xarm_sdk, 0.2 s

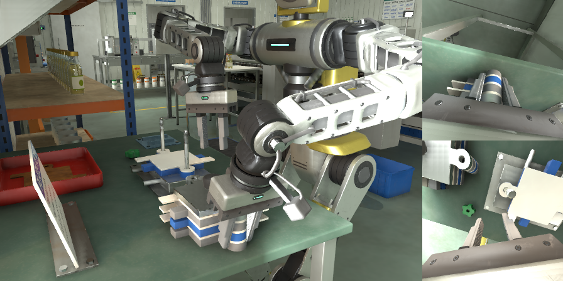R 383 97 99, 1 11 -99, 45 -89 -10, 42. L 487 343 18, -1 -33 -94, 100 -4 0, 34. Base. Camera 779 773 328, -48 -83 -27, -86 50 -1
right.set_servo_cartesian([382.6, 97.2, 99.4, -174.5, -3.3, 26.7])
right.set_gripper_position(324)
left.set_servo_cartesian([486.6, 343.2, 18.5, 179.9, 19.5, 87.7])
left.set_gripper_position(261)
base.move(0.0, 0.0, 0.0)

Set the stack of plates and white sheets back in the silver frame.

right.set_servo_cartesian([394.6, 122.0, 101.3, -173.0, -7.1, 43.0])
right.set_gripper_position(355)
left.set_servo_cartesian([486.9, 343.2, 18.6, 179.7, 19.7, 87.8])
left.set_gripper_position(181)
base.move(0.1, -0.1, 0.0)
